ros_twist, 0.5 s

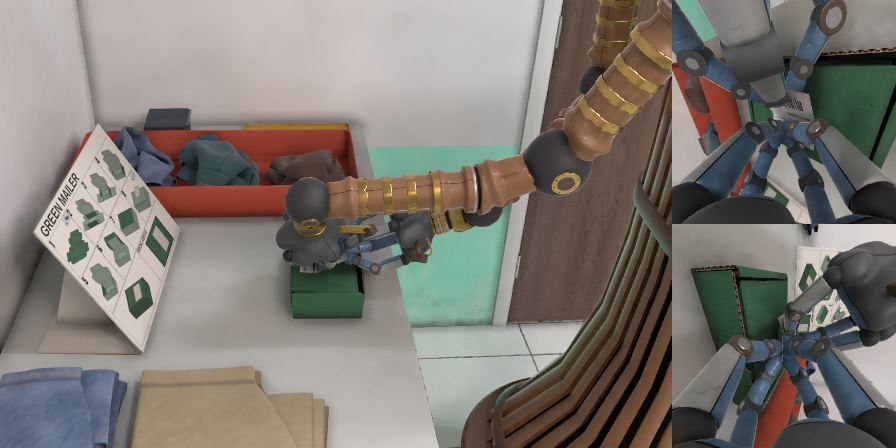R 596 -18 93, 94 0 -35, 25 -71 66, 8, tips 0 -18 179, 10 -1 175, -1 10 175, -14 -2 176. L 662 -18 81, -2 -62 -79, -69 58 -44, 1, tips 0 9 179, 8 -2 179, 0 -12 180, -7 -2 179. Base. Camera 661 1298 976, -3 -85 -53, -100 2 2

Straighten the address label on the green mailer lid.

right_twist: {linear: {x: -0.019, y: 0.001, z: -0.002}, angular: {x: 0.00, y: 0.00, z: 0.00}}
right_gripper: {position: 0.009}
right_thumb: {thumb_x: 0.000, thumb_y: -0.010, thumb_z: 0.006}
right_index: {index_x: 0.013, index_y: 0.001, index_z: 0.007}
right_middle: {middle_x: 0.000, middle_y: 0.012, middle_z: 0.007}
right_ring: {ring_x: -0.009, ring_y: 0.000, ring_z: 0.003}
left_twist: {linear: {x: -0.001, y: 0.000, z: 0.000}, angular: {x: 0.00, y: 0.00, z: 0.00}}
left_gripper: {position: 0.000}
left_thumb: {thumb_x: 0.000, thumb_y: 0.000, thumb_z: 0.000}
left_index: {index_x: 0.000, index_y: 0.000, index_z: 0.000}
left_middle: {middle_x: 0.000, middle_y: 0.000, middle_z: 0.000}
left_ring: {ring_x: 0.000, ring_y: 0.000, ring_z: 0.000}
cmd_vel: {linear: {x: 0.000, y: 0.000}, angular: {z: 0.000}}
